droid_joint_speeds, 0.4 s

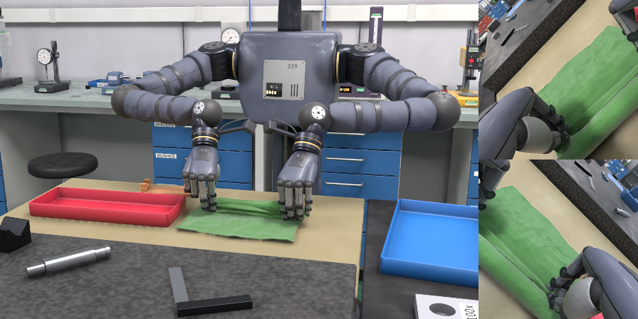R joints 71 32 -82 101 43 -72 61, 579 -66 817, 0 0 -100, 98 21 0, 0, tips 16 33 123, 24 45 124, 6 43 123, -10 43 56, -22 42 51. L joints 71 40 -81 105 43 -70 61, 576 118 817, 0 -1 -100, -99 16 0, 0, tips 14 -38 126, 21 -51 126, 4 -49 126, -12 -47 122, -27 -49 109. Torso joints 599. Base. Camera 1682 349 1238, -92 -29 -26, -29 96 -1

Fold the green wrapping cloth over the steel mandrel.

[0.01, -0.05, 0.02, -0.15, 0.04, 0.06, -0.09, 0.76, -0.005, -0.051, 0.015, 0.007, 0.071, 0.009, 0.002, 0.067, 0.009, 0.000, -0.007, 0.018, -0.002, -0.004, 0.013, 0.03, -0.06, 0.01, -0.15, 0.03, 0.03, -0.09, 0.75, -0.006, 0.090, 0.023, 0.003, -0.067, 0.011, -0.001, -0.061, 0.009, -0.001, -0.036, -0.003, 0.001, -0.039, 0.000, 0.000, 0.000, 0.000, 0.000]
